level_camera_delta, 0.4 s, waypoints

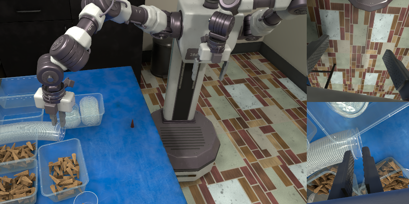R -269 653 608, -5 100 1, 100 5 -7, 17. L 266 585 853, 0 100 0, 100 0 9, 104. Camera 723, 5 65 76, 100 -8 0

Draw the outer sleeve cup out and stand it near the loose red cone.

R450503502499500495483 L500500500500500500500
